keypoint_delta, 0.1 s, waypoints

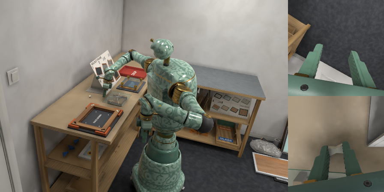R -243 946 1795, -17 99 0, 0 0 100, 23. L 70 769 1023, -1 100 -1, 12 0 -99, 46. Base. Camera 978, 4 46 89, 100 -9 0

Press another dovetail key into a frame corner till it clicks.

R491463450500501524500501478 L500499500501501500500501500 B500500500
